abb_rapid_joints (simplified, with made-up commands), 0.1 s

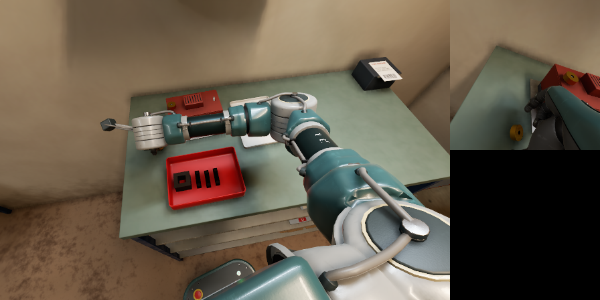R joints 62 26 -84 101 25 -85 108, 566 11 42, 10 21 -97, 89 -46 -1, 44, tips 15 6 124, 15 87 125, 6 44 74, -10 40 66, -22 39 60. Torso joints 777. Base. Head -24 57. Camera 118 -31 604, 49 -22 -84, -41 -91 0
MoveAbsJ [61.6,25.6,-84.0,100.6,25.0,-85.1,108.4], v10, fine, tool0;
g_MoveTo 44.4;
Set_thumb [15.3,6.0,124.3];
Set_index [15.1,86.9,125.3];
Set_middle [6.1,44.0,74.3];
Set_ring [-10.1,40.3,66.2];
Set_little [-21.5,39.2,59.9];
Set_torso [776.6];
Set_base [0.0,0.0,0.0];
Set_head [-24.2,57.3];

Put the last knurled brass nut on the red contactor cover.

MoveAbsJ [58.5,28.5,-83.3,102.7,20.8,-79.5,112.0], v150, fine, tool0;
g_MoveTo 28.0;
Set_thumb [15.3,19.0,124.3];
Set_index [15.1,74.9,125.3];
Set_middle [6.1,44.0,74.2];
Set_ring [-10.4,40.6,66.2];
Set_little [-21.3,39.2,60.2];
Set_base [-0.1,0.0,0.0];
